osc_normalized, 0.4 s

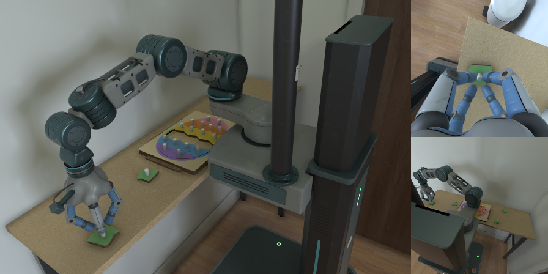R 269 489 858, 0 0 -100, 89 -46 0, 24, tips 0 -22 157, 21 0 157, 0 21 157, -21 0 158. Base. Camera -339 800 1454, 53 -67 -52, -81 -58 -8

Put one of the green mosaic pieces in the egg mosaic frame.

[0.004, -0.002, -0.020, -0.005, 0.001, -0.004, 0.70, 0.000, 0.000, 0.000, 0.000, 0.000, 0.000, 0.000, 0.000, 0.000, 0.000, 0.000, 0.000, 0.000, 0.000, 0.000]
